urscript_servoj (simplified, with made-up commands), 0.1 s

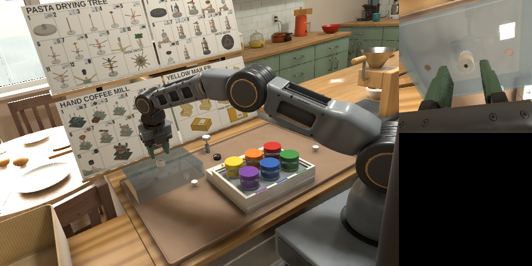R joints -29 59 47 -5 66 31, 633 304 123, 17 0 -99, 0 -100 0, 41. Torso joints 506. Base. Camera -220 528 552, 83 -38 -41, -46 -88 -13
servoj([-0.5110, 1.0261, 0.8117, -0.0889, 1.1528, 0.5374])
rq_move(143)
set_torso([0.506])
set_base([0.000, 0.000, 0.0000])

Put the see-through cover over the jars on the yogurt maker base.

servoj([-0.5106, 1.0375, 0.8057, -0.0891, 1.1473, 0.5374])
set_base([0.000, 0.000, -0.0001])
